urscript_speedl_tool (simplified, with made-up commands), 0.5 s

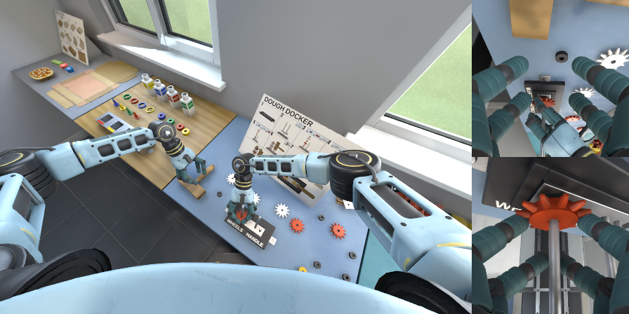R 19 650 160, -5 77 -64, 100 0 -8, 39, tips 18 -25 131, 19 30 131, -19 8 127, -19 -8 127. L -155 583 306, 35 91 -23, 55 0 83, 35, tips 18 25 131, 19 -26 131, -19 -25 131, -19 25 131. Base. Camera 704, 0 83 56, 100 0 0

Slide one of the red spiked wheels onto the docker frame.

right: speedl(in_tool([-0.001, 0.000, -0.001, 0.00, 0.00, 0.00]), a=5)
right: rq_move(134)
right: set_thumb([0.000, -0.038, 0.004])
right: set_index([0.000, 0.040, 0.007])
right: set_middle([0.000, 0.046, 0.008])
right: set_ring([0.000, -0.046, 0.008])
left: speedl(in_tool([0.000, 0.000, 0.000, 0.00, 0.00, 0.00]), a=5)
left: rq_move(176)
left: set_thumb([0.000, 0.000, 0.000])
left: set_index([0.000, 0.000, 0.000])
left: set_middle([0.000, 0.000, 0.000])
left: set_ring([0.000, 0.000, 0.000])
set_base([0.000, 0.000, 0.000])
